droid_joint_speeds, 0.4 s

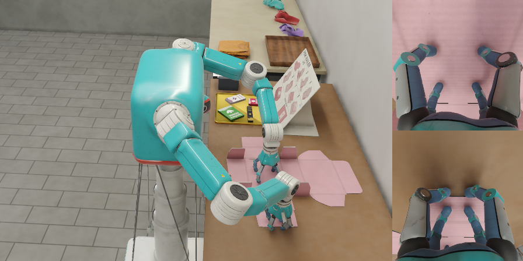R joints 46 67 -66 107 -103 67 91, 403 -316 14, 1 13 -99, -73 68 8, 37, tips 0 -25 123, 24 0 123, 0 25 123, -25 0 123. L joints 82 9 -94 75 -96 68 131, 398 -47 15, 0 -1 -100, 68 73 -1, 85, tips 0 49 123, 51 0 122, 0 -49 123, -48 0 123. Torso joints 467. Base. Camera 91 -1432 1174, 1 83 -56, 100 1 2

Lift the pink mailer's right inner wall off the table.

[0.01, -0.04, -0.01, 0.01, -0.03, 0.02, 0.05, 0.71, 0.000, 0.000, 0.000, 0.003, 0.000, 0.002, 0.000, 0.000, 0.000, 0.000, 0.000, 0.000, 0.00, 0.00, 0.00, 0.00, 0.00, 0.00, 0.00, 0.33, 0.000, 0.000, 0.000, -0.005, 0.000, 0.001, 0.000, 0.000, 0.000, -0.002, 0.000, 0.000, 0.000, 0.000, 0.000, 0.000]
